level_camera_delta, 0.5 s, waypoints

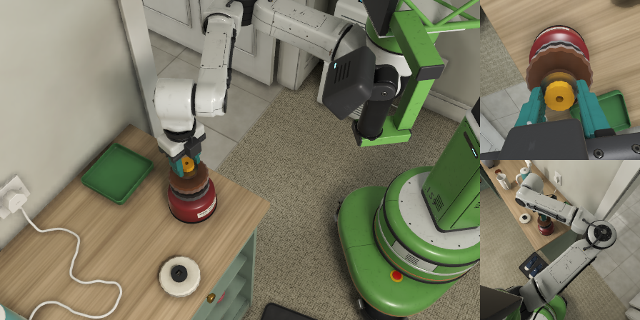R -125 898 609, 0 100 0, -70 0 -71, 41. Base. Camera 1080, 0 82 57, 100 0 0

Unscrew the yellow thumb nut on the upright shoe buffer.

R501500500500638500500
